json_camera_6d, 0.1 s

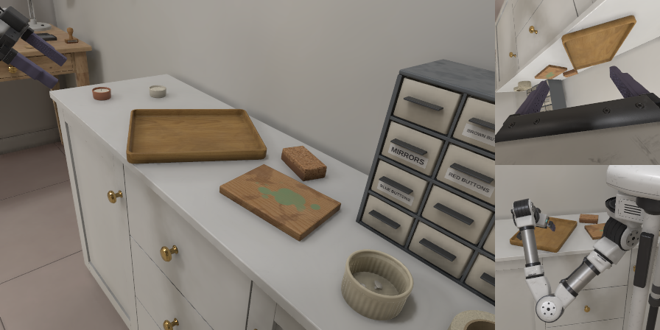R -369 -184 716, 65 51 56, -25 -55 80, 110. Camera 427, 9 -87 -49
{"arm": {"position": [-0.369, -0.184, 0.716], "rotation": [-0.717, 0.659, 0.227, -0.253, -0.550, 0.796], "gripper": 0.110}}

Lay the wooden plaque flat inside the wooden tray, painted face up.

{"arm": {"position": [-0.338, -0.173, 0.719], "rotation": [-0.750, 0.614, 0.247, -0.221, -0.583, 0.782], "gripper": 0.070}}
